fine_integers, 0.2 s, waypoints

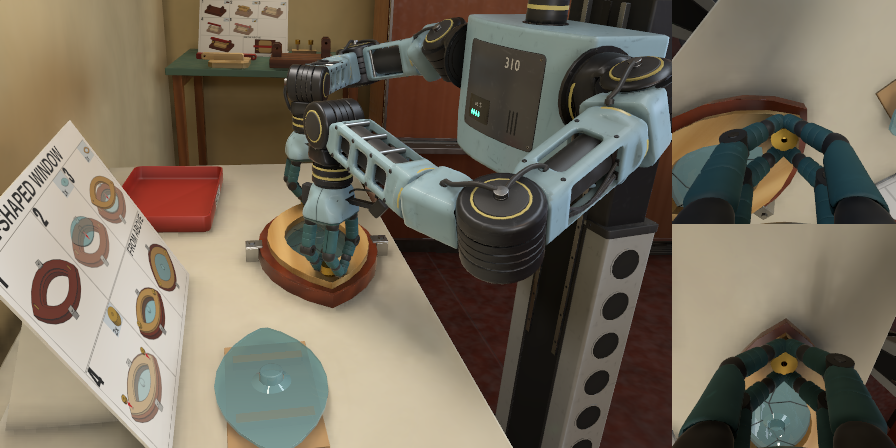R 356 -249 57, 0 0 -100, -100 8 0, 0, tips 19 -4 129, 19 7 130, -19 5 130, -19 -6 130. L 406 32 57, 0 0 -100, 77 64 0, 0, tips 19 5 130, 19 -5 132, -19 -5 131, -19 5 131. Base. Camera 686 822 493, -31 -86 -40, -94 33 3
35618,-24908,5676,-21341,23053,98,0,1926,-377,12933,1857,717,12973,-1857,521,13008,-1857,-551,13003,40589,3193,5665,-13390,-28413,-51,0,1930,487,12993,1857,-547,13155,-1857,-541,13142,-1857,512,13114,0,0,0

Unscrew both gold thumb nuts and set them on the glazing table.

35516,-24918,5788,-27298,15575,116,0,1832,974,12162,1857,-1453,11696,-1857,-1718,11625,-1857,1668,11689,40566,3302,5707,-4223,-31104,-60,0,1885,-1049,12138,1857,2110,11445,-1857,2070,11502,-1857,-2096,11476,-25,-21,0
